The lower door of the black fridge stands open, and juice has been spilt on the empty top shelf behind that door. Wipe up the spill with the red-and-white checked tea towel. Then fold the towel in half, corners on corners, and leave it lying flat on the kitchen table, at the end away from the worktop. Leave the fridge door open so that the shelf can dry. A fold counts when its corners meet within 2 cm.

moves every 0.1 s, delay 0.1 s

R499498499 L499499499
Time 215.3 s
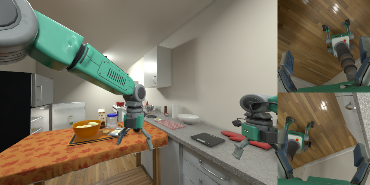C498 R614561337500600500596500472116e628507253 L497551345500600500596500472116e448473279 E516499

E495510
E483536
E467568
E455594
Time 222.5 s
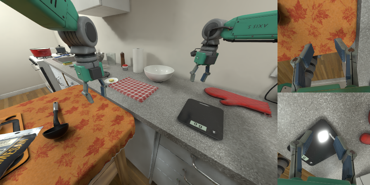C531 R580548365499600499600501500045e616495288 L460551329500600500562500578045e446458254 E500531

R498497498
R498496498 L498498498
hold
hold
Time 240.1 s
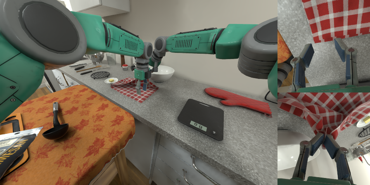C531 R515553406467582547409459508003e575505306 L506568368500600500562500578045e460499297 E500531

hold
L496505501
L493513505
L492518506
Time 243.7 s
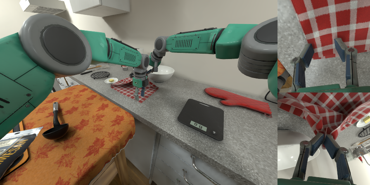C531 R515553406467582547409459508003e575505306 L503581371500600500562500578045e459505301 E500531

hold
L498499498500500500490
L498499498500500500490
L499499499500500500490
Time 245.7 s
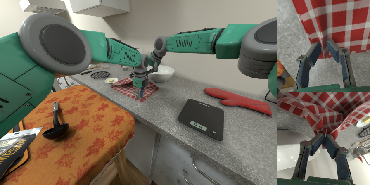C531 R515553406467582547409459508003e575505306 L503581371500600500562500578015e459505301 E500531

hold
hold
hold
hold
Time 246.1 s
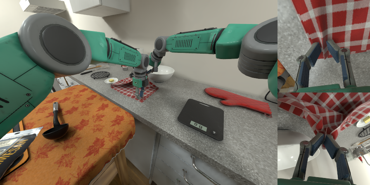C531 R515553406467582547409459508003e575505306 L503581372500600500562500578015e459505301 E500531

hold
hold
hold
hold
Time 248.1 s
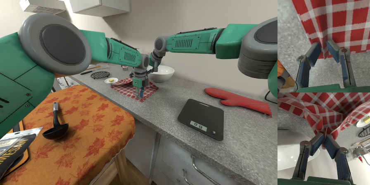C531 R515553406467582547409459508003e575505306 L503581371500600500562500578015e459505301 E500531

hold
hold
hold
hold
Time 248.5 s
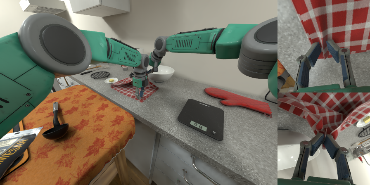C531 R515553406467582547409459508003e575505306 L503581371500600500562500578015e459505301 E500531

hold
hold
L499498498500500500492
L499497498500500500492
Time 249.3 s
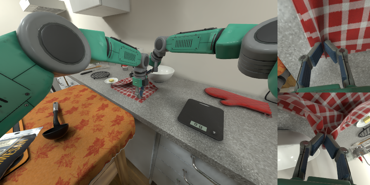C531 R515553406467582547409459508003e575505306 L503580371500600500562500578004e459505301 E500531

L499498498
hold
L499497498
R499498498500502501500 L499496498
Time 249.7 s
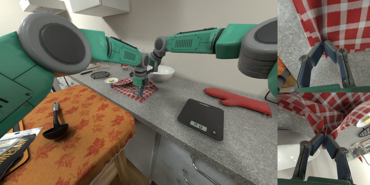C531 R515553406467582547409459508003e575505306 L503579371500600500562500578003e459505300 E500531

R499498498498505503500 L499492498
R500498498497508504500 L498487498501500500500
R500498498496512506500 L498482498
R501495496495515509500 L497478497501501501500
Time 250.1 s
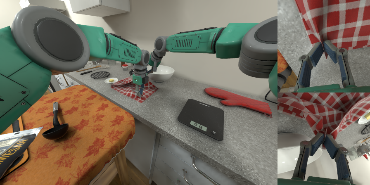C531 R515553406468582547412455518003e575504306 L503576371500600500562500578003e459503300 E500531

R504490494494519511500 L493473495502503502500
R508485492493522511500 L490470492503505503500
R510481489492524512500 L487466489505507505500
R512479488492525513500 L485465488506508506500
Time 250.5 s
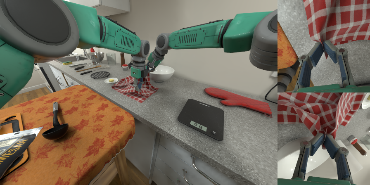C531 R518549403469582549431445547003e577499303 L500564369496600504567499575003e458496296 E500531

R513478487492526513500 L484464488506508506500
R512478487492526513500 L484464488505508506500
R512478488492526513500 L484465489505508505500e491479484
R512478488492526514500 L483466490506508505500e490480484
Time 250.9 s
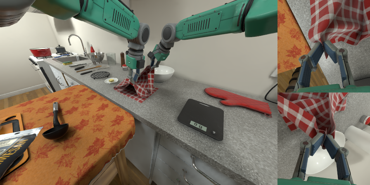C531 R524540399472581551467442574003e580489297 L494549365488598514575499566003e456482286 E500531

R511477487493526514500 L482466494507509505500e490482484
R511476486495526514500 L482467497507510505500e490484485
R510474486497526515500 L481469502508510504500e488486487
R509473485499527516500 L480470506510511504500e486487488
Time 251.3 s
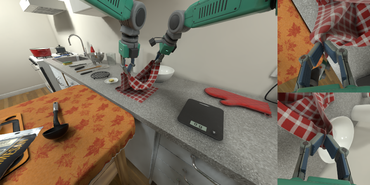C531 R529530394475580555512447584003e581480289 L486535363484595527584499554003e451472277 E500531

R508474485499526516500 L480470507510512504500
R508474485499526515500 L480470506510512503500
R509474485499526515500 L479470506510512503500
R508473484499526516500 L479470507509512503500
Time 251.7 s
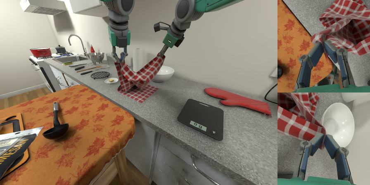C531 R534519388479575563556456570003e580469277 L478522367486589543593496538003e443465270 E500531

R509473484499526516500 L480470507510512503500
R509474485499527515500 L480471507510512503500
R509474485499526515500e482489479 L480470506510511503500
R508473485499526515500e483491480 L481470507510511503500
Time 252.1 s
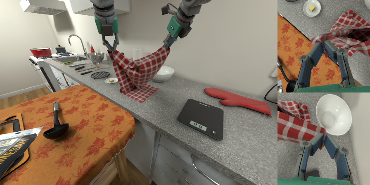C531 R538508381488571569587474541003e573461265 L470510371491581558598497520003e435461265 E500531

R509475485499525515500 L482471507510511503500
R508477486500523514500 L483474505508511503500
R506483490500518510500 L487480503506508502500
R504488493499512507500 L492486502505505502500
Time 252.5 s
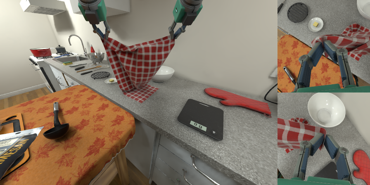C531 R542498376498570571600496507003e566457255 L462498374498573569600499503003e425459261 E500531

R503494497 L497493502
R502497499500501501500 L500497500
R501499499
hold
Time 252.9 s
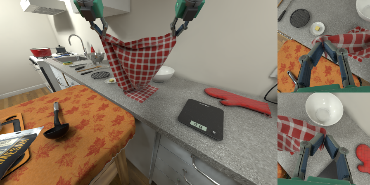C531 R543496375500571571600500500003e563456253 L461496375499570571600501500003e423458260 E500531

hold
hold
R501499499
R502498499 L502498498
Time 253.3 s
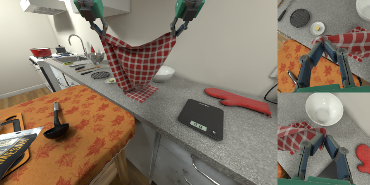C531 R543496375500571571600500500003e563456253 L461496375499570571600501500003e423458260 E500531

hold
hold
hold
hold
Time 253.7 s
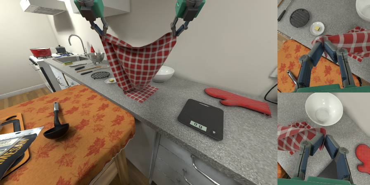C531 R543496375500571571600500500003e564456253 L461496374499570571600501500003e423458259 E500531

hold
B497500500
B490499501
B482497503
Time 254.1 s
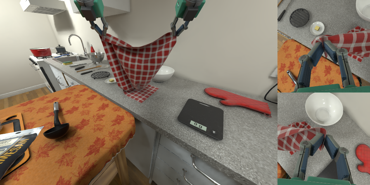C531 R543496375500571570600500500003e564456253 L461496374499571571600501500003e423458259 E500531

B473496504
B465495505
B457495507
B450494508
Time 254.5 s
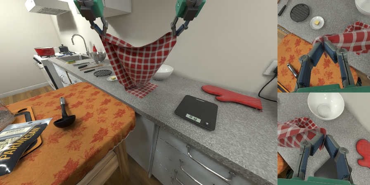C531 R543496374500571571600500500003e564456255 L461496374499570571600501500003e423458261 E500531

B444493508
R501498497 B440492509
B436491509
B434491510
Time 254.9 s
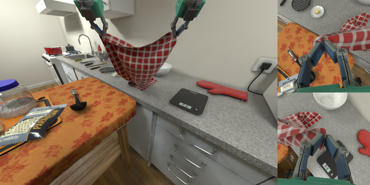C531 R543496375500571571600500500003e564456256 L461496374499570571600501500003e423458263 E500531

B433491510
L501498499 B432491510
B432491510
B434491510
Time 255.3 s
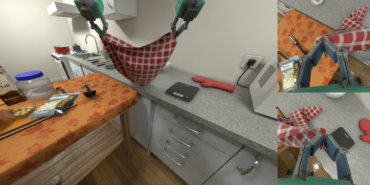C531 R543496375500571571600500500003e563456257 L461496374499570571600501500003e423458263 E500531

B438492509
B442492509
B448493508
B454494507
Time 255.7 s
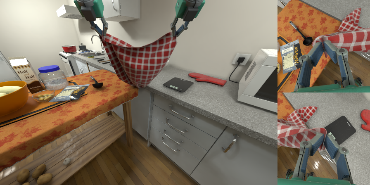C531 R543496375500571571600500500003e563456256 L461496375499570571600501500003e423458263 E500531

B460495506
B468496505
B477497503
B485498502
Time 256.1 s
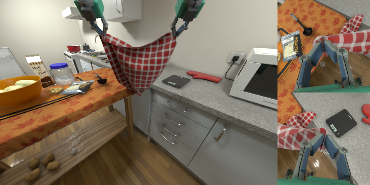C531 R543496375500571571600500500003e563457255 L461496375499570571600501500003e423459262 E500531

hold
hold
hold
hold
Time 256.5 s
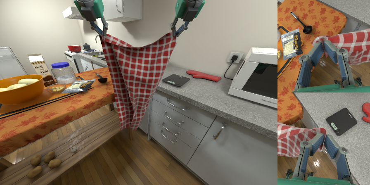C531 R543496375500571571600500500003e563456253 L461496375499570571600501500003e423458260 E500531

hold
hold
hold
hold
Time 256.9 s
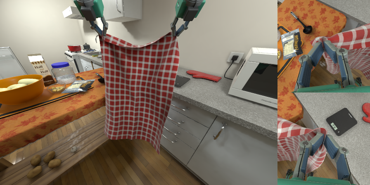C531 R543496375500571571600500500003e564456253 L461496374499570571600501500003e423458260 E500531

hold
Re504501504
Re514501507
Re523502510
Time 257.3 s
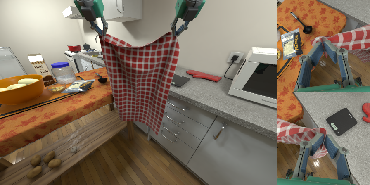C531 R543496375500571571600500500003e564456253 L461496374499570571600501500003e423458260 E500531

Re527504512
Re528505514
Re527507515
Re527508516
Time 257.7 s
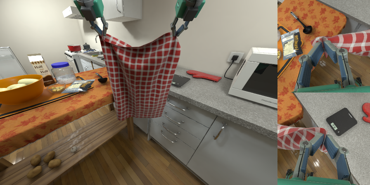C531 R543496375500571571600500500003e575457257 L461496374499570571600501500003e423458259 E500531

Re527510517
Re526512518
Re525515520
Re524516521
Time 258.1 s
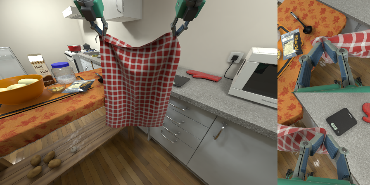C531 R543496375500571571600500500003e587461263 L461496374499570571600501500003e423458259 E500531

Re522518522
Re520520522
R500500498e517520521 L500499498
R499504497500498498500e511513514 L500504496500502502500
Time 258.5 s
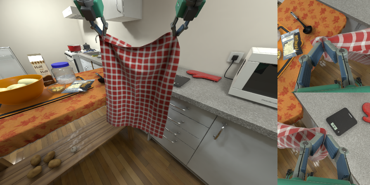C531 R543496375500571571600500500003e597468271 L461496374499570571600501500003e423458259 E500531

R497510494501496495500e506506506 L501511494501504505500
R495520490501493492500 L502520490501507508500
R494529487501490489500 L504528487501509511500
R494537484502488485500 L505537485502512514500
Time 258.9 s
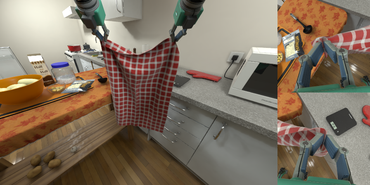C531 R542503372501570571599491508003e602471274 L462503372499570572599510492003e423458258 E500531

R493542482502486483500e504502500 L506543483502514517500
R492544481501486483500e502503503 L506544481502515518500
R493545482501486483500e498502505 L506544482501514517500
R493545482502485482500e495502506 L506545482501514517500e535500495
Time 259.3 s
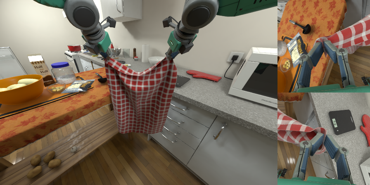C531 R539522365503567574590466527003e603472273 L465522365497566575590535473003e430456253 E500531

R492543483502486483500e493502507 L506543483502514517500e546503493
R494533486501489487500 L504533486502511513500e543505494
R496523489500492491500 L503522489501507509500e534506497
R496518491500494493500 L502518491500506508500e533508497
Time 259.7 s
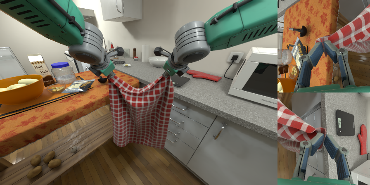C531 R536540359504565576574447542003e601472275 L467540359496564577573554459003e448457249 E500531

R496517492501494493500 L501519492500506508500e528509499
R496522490501492491500 L501524490500507509500e499504513
R494533486502489487500 L502535486501511513500e463500534
R490542484502487483500 L504542484502514515500e454505547
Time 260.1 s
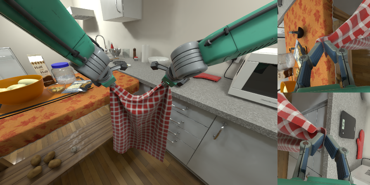C531 R535550355503563577561437549003e598473277 L468550355495563577560564452003e456459250 E500531

R489545483502486482500 L505544484503515516500e473513545
R491544482502486482500 L506544483502516517500e493519540
R494544481502485483500 L508544481502516517500e501523539
R494542482502486484500 L507542482502514516500e507526537
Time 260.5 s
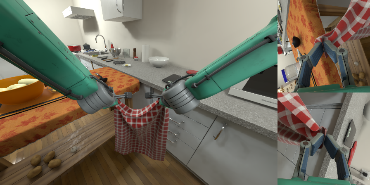C531 R532570347503560580530423556003e588476285 L471570347498560580530577443003e445464268 E500531

R494538484501488485500 L506538485502512515500e506527534
R495530487501490488500 L504530487501510512500e507524527
R496520490501493492500 L503520490501507508500e506517519
R498511493501496495500 L502511494501504505500e502512513
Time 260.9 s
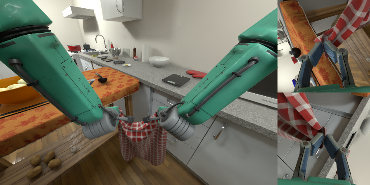C531 R529586341500558582504418558003e576483293 L473586341500558582504581442003e448474281 E500531

R499504497 L500504497
L499500498500501501500
R500498499
L500498499500500500500
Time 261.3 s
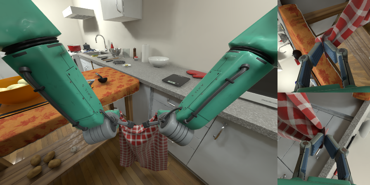C531 R529588340500557582501418557003e573485294 L474588340500557582499582443003e448477284 E500531

hold
hold
L499499500
R499498500
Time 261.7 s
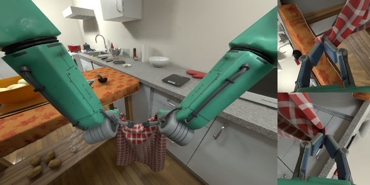C531 R529588340500557582501418557003e573485294 L474588341500557582500582443003e448477284 E500531

L499498500
hold
hold
hold
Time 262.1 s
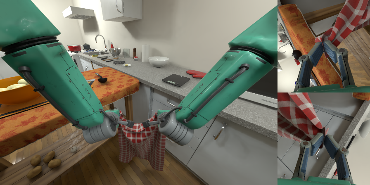C531 R529588341500557582501418557003e573485294 L473588341500558582500582442003e448477284 E500531

E504500
E521499
E548498
E580497
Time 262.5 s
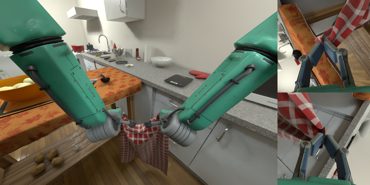C531 R534588339504557582503418557003e576485291 L479588342504557582497582443003e450477287 E503531

E609496
L499499499 E632495
E647495
E653495
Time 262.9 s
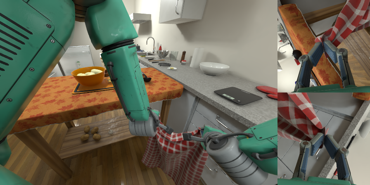C530 R581589312541557571529418549003e596485249 L533589340541557571471582450003e483477304 E530530

E649495
E635495
E612496
E582497
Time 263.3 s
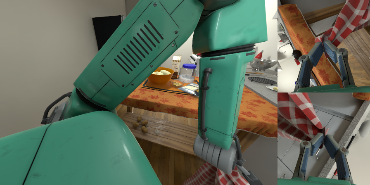C528 R615589248575557532553418522003e590486189 L593589299575557532447582477003e531478300 E567529

E548498
hold
hold
hold
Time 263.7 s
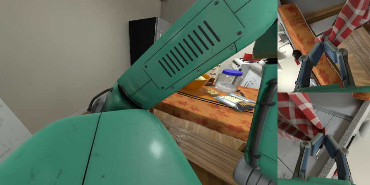C528 R616589222581557515556418510003e579486170 L606589277580557515443582490003e546478291 E579529

hold
hold
hold
hold
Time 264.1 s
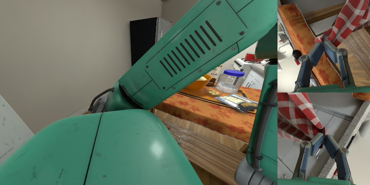C528 R616589222581557515557418510003e579486170 L606589276581557514443582490003e546478291 E580529

E497500
E481501
E455502
E423503
